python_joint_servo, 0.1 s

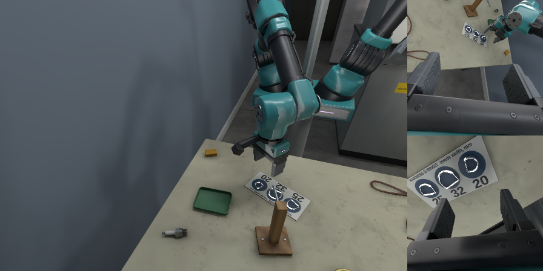R joints -21 57 79 -21 54 -110, 709 -19 90, -3 3 -100, -57 -82 -1, 69. L joints 2 -4 126 59 16 118, 474 269 338, 76 -40 -52, -19 -89 41, 94. Camera 1189 54 563, -68 -41 -61, -46 88 -8
right.servo_j([-0.369, 0.992, 1.380, -0.361, 0.947, -1.917])
right.gripper.move(0.069)
left.servo_j([0.039, -0.071, 2.193, 1.022, 0.271, 2.051])
left.gripper.move(0.094)

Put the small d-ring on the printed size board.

right.servo_j([-0.426, 0.916, 1.513, -0.543, 0.876, -1.734])
right.gripper.move(0.094)
